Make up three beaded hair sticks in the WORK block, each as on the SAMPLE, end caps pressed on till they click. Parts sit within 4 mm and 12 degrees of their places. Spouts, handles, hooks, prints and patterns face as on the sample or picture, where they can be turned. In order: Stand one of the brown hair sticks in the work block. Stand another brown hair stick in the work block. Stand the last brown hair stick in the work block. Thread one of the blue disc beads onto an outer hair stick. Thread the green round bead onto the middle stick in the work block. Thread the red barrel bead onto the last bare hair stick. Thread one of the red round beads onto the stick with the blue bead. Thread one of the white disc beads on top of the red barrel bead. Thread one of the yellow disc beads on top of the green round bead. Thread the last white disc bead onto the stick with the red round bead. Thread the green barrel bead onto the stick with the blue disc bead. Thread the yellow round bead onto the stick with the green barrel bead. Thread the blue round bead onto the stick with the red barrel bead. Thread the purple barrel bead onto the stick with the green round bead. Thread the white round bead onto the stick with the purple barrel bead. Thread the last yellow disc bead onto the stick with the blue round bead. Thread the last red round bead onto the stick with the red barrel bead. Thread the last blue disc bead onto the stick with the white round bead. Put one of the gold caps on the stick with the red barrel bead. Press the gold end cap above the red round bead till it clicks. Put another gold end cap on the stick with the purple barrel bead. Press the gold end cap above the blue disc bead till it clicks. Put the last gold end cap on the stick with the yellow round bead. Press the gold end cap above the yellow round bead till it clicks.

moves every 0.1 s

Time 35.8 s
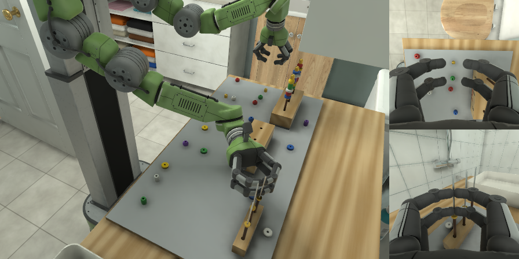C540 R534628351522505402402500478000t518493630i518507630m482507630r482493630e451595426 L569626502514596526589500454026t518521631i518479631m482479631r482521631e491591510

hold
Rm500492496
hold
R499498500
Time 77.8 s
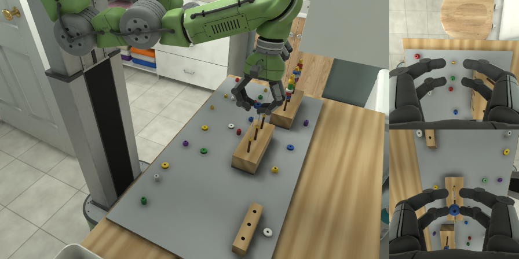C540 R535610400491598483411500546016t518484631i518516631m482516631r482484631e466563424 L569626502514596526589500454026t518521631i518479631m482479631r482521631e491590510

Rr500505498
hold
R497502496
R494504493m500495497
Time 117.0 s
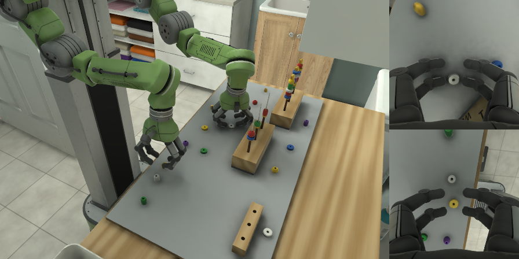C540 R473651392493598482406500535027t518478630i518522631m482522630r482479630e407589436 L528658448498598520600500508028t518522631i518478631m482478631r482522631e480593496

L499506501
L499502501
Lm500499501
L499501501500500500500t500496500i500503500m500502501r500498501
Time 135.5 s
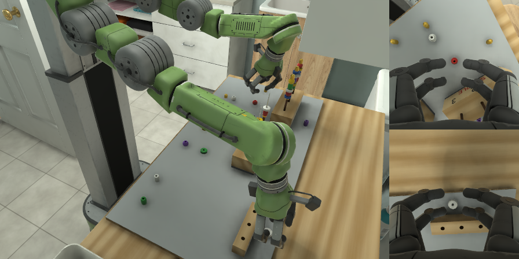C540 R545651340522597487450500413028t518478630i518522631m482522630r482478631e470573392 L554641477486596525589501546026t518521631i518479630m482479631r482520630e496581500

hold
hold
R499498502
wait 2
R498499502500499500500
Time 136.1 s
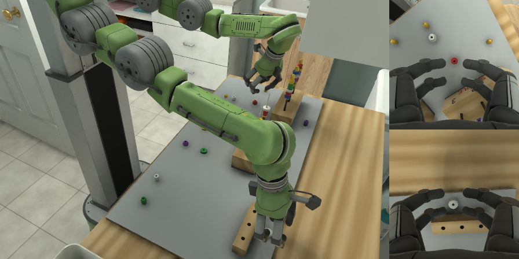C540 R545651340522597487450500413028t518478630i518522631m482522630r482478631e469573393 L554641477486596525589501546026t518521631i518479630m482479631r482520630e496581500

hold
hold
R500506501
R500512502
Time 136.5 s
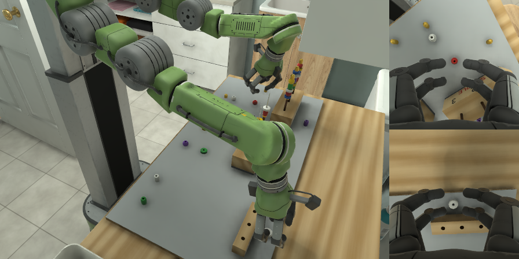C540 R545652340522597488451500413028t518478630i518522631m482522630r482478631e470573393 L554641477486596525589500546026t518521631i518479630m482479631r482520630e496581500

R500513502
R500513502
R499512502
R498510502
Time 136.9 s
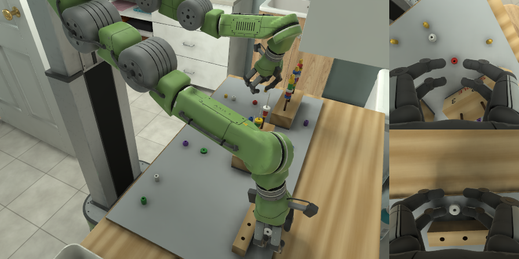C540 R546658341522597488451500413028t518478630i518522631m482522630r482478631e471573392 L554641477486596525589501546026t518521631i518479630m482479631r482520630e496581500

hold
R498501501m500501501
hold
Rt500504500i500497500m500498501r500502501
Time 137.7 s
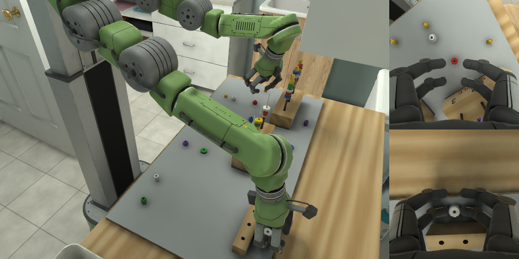C540 R546659341522597488451500413018t518483630i518517631m482518630r482482630e472573391 L554641477486596525589501546026t518521631i518479630m482479631r482520630e496581500

Rt500511493i500482489m500482490r500518490
Rt500515490i500477483m500475483r500525483
Rt500508495i500487492m500480488r500520488
Rt500493505i500511507m500501502r500500502
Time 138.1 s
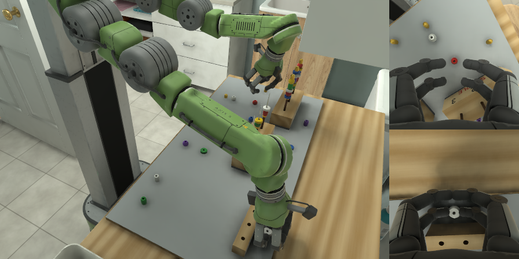C540 R546659341522597488451500413000t518492625i518504623m482515628r482484629e472573391 L554641477486596525589501546026t518521631i518479630m482479631r482520630e496581500

Ri500511507m500501503
Rr500500502
Rm500500502
Rt500499501r500501501
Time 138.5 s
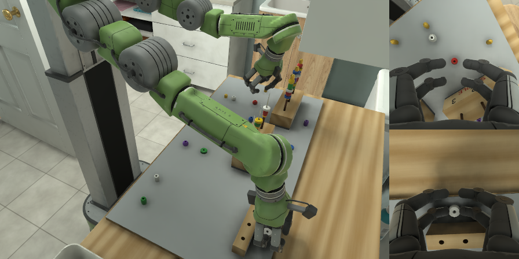C540 R546659341522597488451500413015t518484630i518515630m482516631r482483631e472573391 L554641477486596525589501546026t518521631i518479630m482479631r482520630e496581500

hold
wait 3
R498493501m500499501
R498484501499501500500r500502501
R499474500499505500500
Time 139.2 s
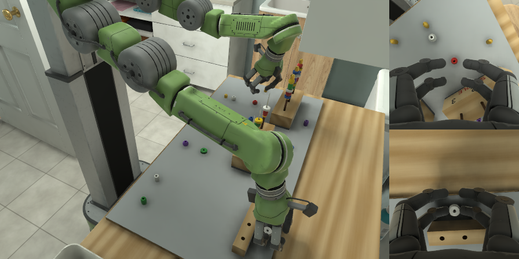C540 R545656341522597487451500413015t518484631i518515630m482517632r482483632e471574392 L554641477486596526589501546026t518521631i518479630m482479631r482520630e496581500

R498467502500509500500m500498499r500502499
R497461508500513499500
R496457515500516500500r500502498
R496459523500518501500m500497498
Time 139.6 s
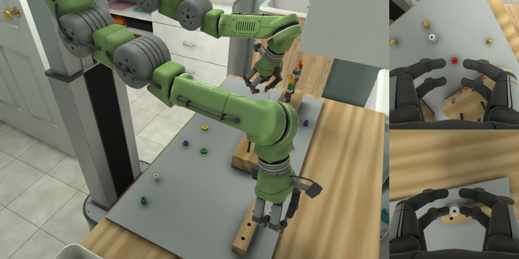C540 R544640344520596483435500424015t518484631i518515630m482517632r482483632e467573397 L554641477486596526589500546026t518521631i518479630m482479631r482520630e496581500

R495463530500518500500r500503498
R495469536500518500500m500497498
R494473539501519501500
R494476541501519501500m500497498
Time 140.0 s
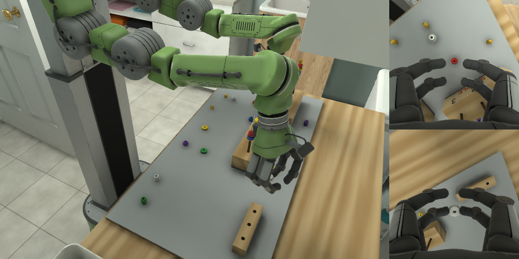C540 R542626358515596478417500444015t518484631i518515630m482516631r482484631e464574407 L554641477486596526589501546026t518521631i518479630m482479631r482520630e496581500

R494477542500518501500r500503498
R494478543500518501500
R493478544501518501500
R493478543501518501500
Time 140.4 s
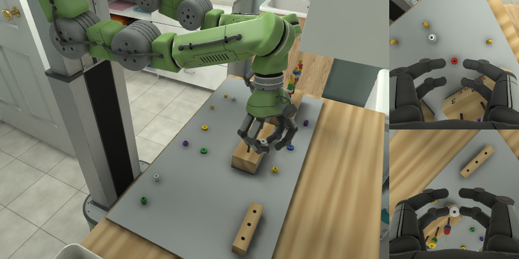C540 R539616376509596475405500468015t518484631i518515630m482516631r482484631e462572416 L554641477486596526589501546026t518521631i518479630m482479631r482520630e496581500

R493479543500519501500
R494481544500519501500r500504498
R494485543501517501500m500496498
R495493534501514500500
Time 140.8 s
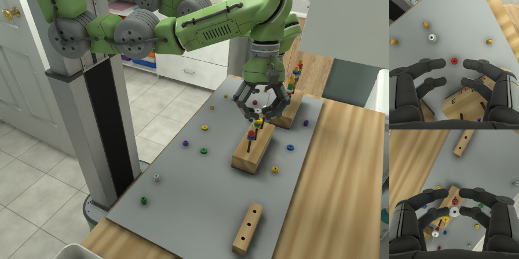C540 R537608394502596474400500495015t518484631i518515630m482516631r482484630e462569424 L554641477486596525589501546026t518521631i518479630m482479631r482520630e496581500

R496501522500510500500
R497504511500505501500
hold
hold
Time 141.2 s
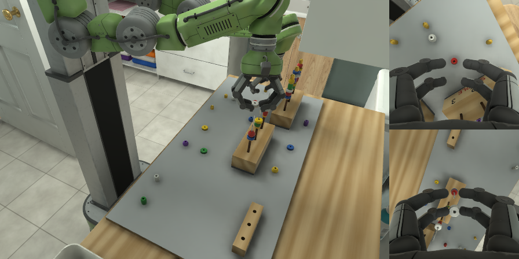C540 R536609400499596473400500504015t518484631i518515630m482516630r482484630e462569426 L554641477486596525589501546026t518521631i518479630m482479631r482520630e496581500

Rm500496499
hold
hold
hold
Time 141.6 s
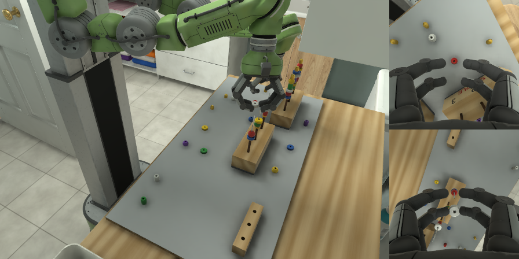C540 R536609400499596474400500504015t518484631i518515630m482516631r482484630e462569426 L554641477486596525589501546026t518521631i518479630m482479631r482520630e496581500

R498502496r500505499
R498504491
R498506490
R499506491
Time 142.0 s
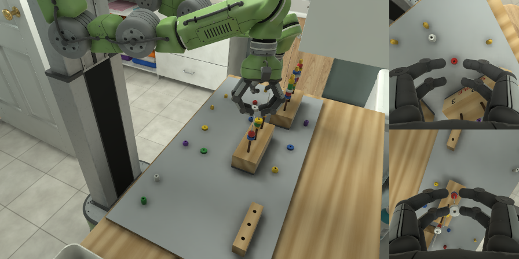C540 R536611397499597474400500504015t518484631i518515630m482516631r482484631e462570425 L554641477486596525589501546026t518521631i518479630m482479631r482520630e496581500

R499505494m500495498
R498505498r500504498
R498505500
R499505500r500505497
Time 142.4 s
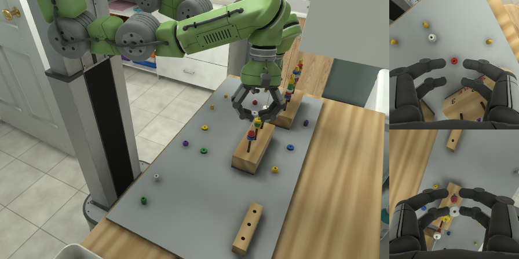C540 R535614395499596474400500504015t518484631i518515630m482516631r482484631e462572425 L554641477486596525589501546026t518521631i518479630m482479631r482520630e496581500

R499509500
R499513501
R499519501
R498522500
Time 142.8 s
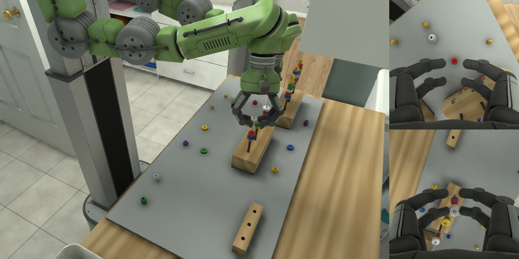C540 R536620396499596474400500504015t518484631i518515630m482516631r482484631e462575425 L554641477486596525589501546026t518521631i518479630m482479631r482520630e496581500

R498520500
R499515500t500497500i500503501m500498498r500501498
R499508501t500495500i500506501m500501498r500498498
Ri500505500m500502498r500497498
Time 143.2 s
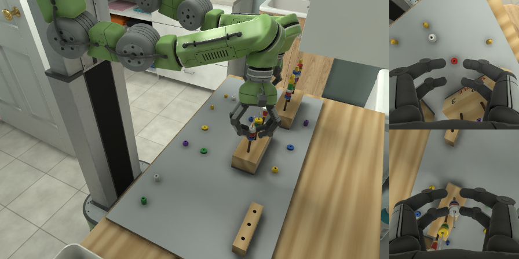C540 R536627395499596474400500504020t518481631i518518631m482517630r482483630e461579425 L554641477486596525589501546026t518521631i518479630m482479631r482520630e496581500

Rm500503499
R499499500m500503500r500498500
Rm500503501r500498501
Rr500498502
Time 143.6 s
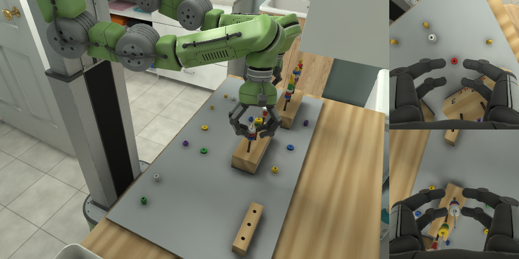C540 R536627395499596474400500504026t518479631i518521631m482520630r482480629e461579425 L554641477486596525589501546026t518521631i518479630m482479631r482520630e496581500

Rm500501501
hold
hold
R498489500
R498477500t500502500i500498500m500498500r500502500
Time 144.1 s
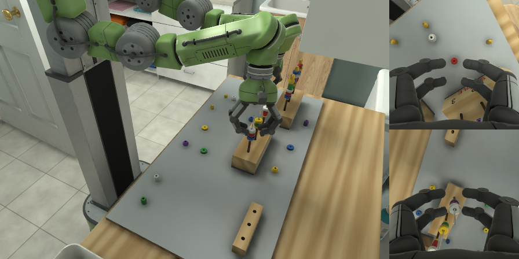C540 R535623395499596474400500504025t518479631i518521631m482521630r482479631e461578425 L554641477486596525589501546026t518521631i518479630m482479631r482520630e496581500

R498465500500503500500t500503498i500496498m500496498r500504498
R495460499500506500500t500501500i500499500m500499500r500502500
R484473493500511500500t500503499i500496498m500496499r500504498
R472493488499516501500t500500501i500501501m500501501r500499501
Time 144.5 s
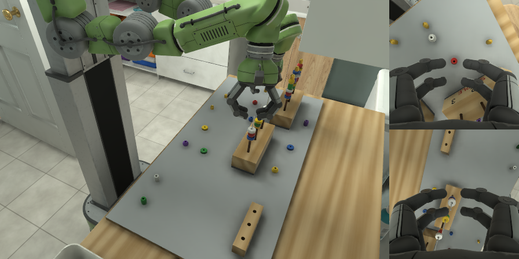C540 R531611394496596474401500517019t518482630i518517629m482517629r482483629e461571424 L554641477486596525589501546026t518521631i518479630m482479631r482520630e496581500

R467505486499518501500m500501501
R466509486499519501500
R467511487499519501500t500499500
R468512487499518501500
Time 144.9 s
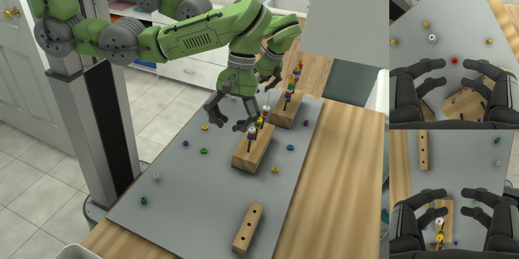C540 R518614388489596475408500540022t518481631i518519630m482519630r482481631e453574423 L554641477486596525589501546026t518521631i518479630m482479631r482520630e496581500

R468512487499518501500
R468512488499519501500
R468512488499519501500e485503498
R468512488499518501500
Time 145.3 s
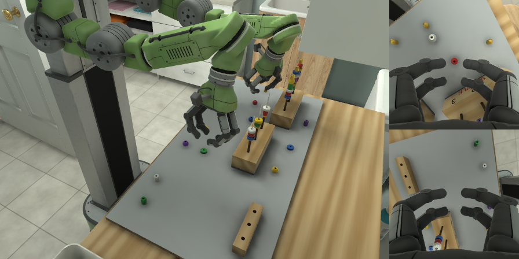C540 R503620382481596478425500566022t518481631i518519630m482519630r482481631e445577422 L554641477486596525589501546026t518521631i518479630m482479631r482520630e496581500

R468512488499518502500
R469512488499518502500
R470512489499518501500
R469512489500518501500
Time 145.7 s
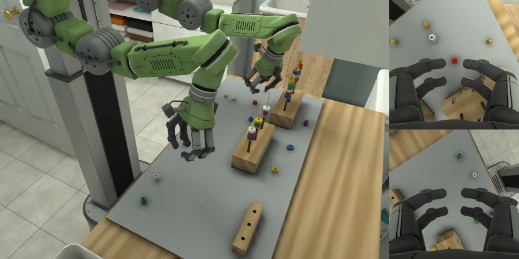C540 R490626377474595483446500584022t518481631i518519630m482519630r482481631e438579421 L554641477486596525589501546026t518521631i518479630m482479631r482520630e496581500

R469512489500518502500
R470511489499519502500
R470512489499519501500
R470512489499518501500
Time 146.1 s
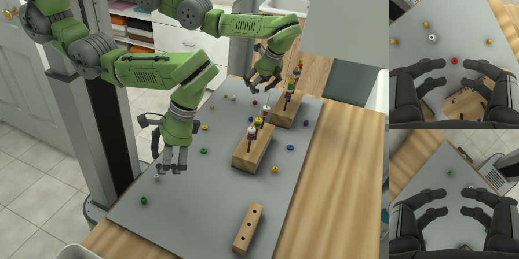C540 R478631372469595490469500595022t518481631i518519630m482519630r482481631e433582421 L554641477486596525589501546026t518521631i518479630m482479631r482520630e496581500

R471514490500518502500
R472515490500518502500e493504497
R474517490500518501500e493502497
R475520491500518501500e494503497
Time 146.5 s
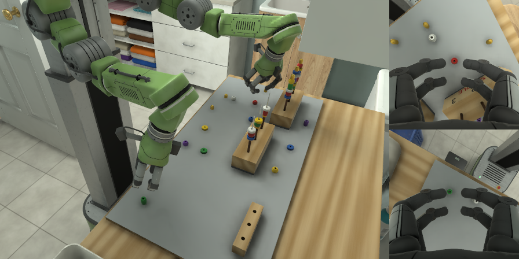C540 R465639367466594501500499600022t518481631i518519630m482519630r482481631e429584419 L554641477486596525589501546026t518521631i518479630m482479631r482520630e496581500

R479523493500518501500e496505496
R483525495499517501500e498508495
R490522498499513501500
R496516500500509501500
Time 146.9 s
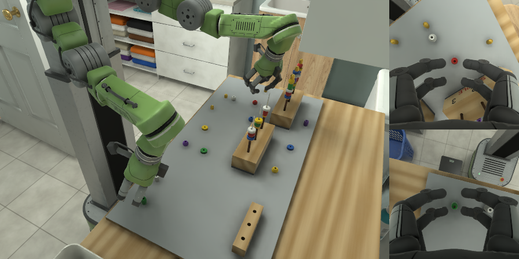C540 R459649366465593508522500598022t518481631i518519630m482519630r482481631e428587418 L554641477486596525589500546026t518521631i518479630m482479631r482520630e496581500

R499508501500505500500
hold
hold
hold
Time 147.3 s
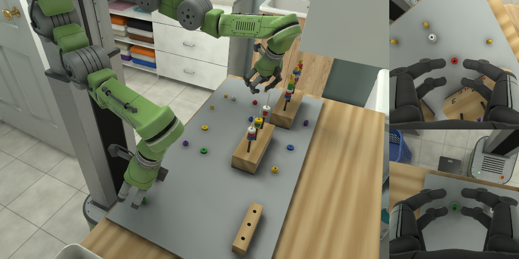C540 R459650366466593509525499597022t518481631i518519630m482519630r482481631e428589417 L554641477486596525589501546026t518521631i518479630m482479631r482520630e496581500

R500507501
R500515501
R500517501
R500515501
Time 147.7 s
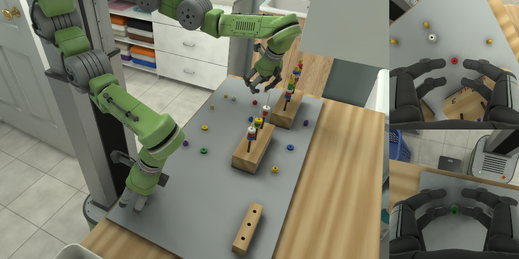C540 R459656366465593510525499597022t518481631i518519630m482519630r482481631e429592417 L554641477486596525589501546026t518521631i518479630m482479631r482520630e496581500

R500508501
R499502501
hold
Rt500503500i500497500m500497500r500503500
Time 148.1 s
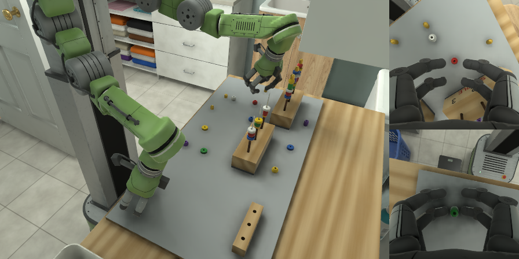C540 R459658366465593509525500597022t518481631i518519630m482519630r482481631e429593417 L554641477486596525589500546026t518521631i518479630m482479631r482520630e496581500

Rt500505500i500495500m500495500r500505500
Rt500505500i500495500r500505500
Rt500499500i500499500m500499500r500501500
Rt500504497i500492495m500492495r500509495
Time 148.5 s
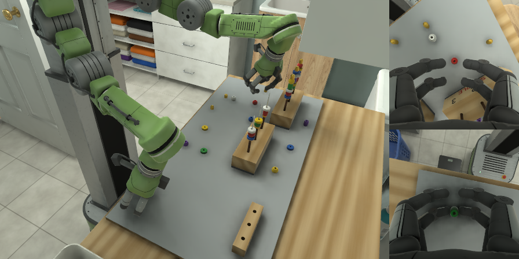C540 R459658366465593509525500597013t518485631i518515631m482515630r482485631e429593417 L554641477486596526589501546026t518521631i518479630m482479631r482520630e496581500

Rt500510493i500483489m500483489r500517489
Rt500515490i500478485m500477484r500523484
Rt500509495i500487492m500480488r500520487
Rt500495505i500509506m500500502r500499502
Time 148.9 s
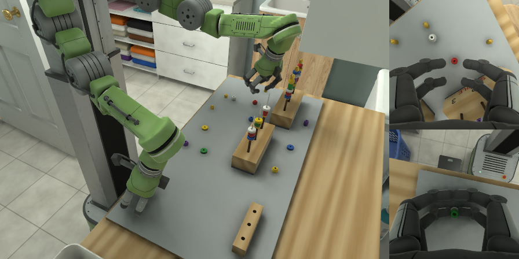C540 R459658366466593509525500597000t518493625i518505625m482513629r482487629e429593417 L554641477486596525589501546026t518521631i518479630m482479631r482520630e496581500

hold
Ri500508505m500500502r500499502
hold
hold
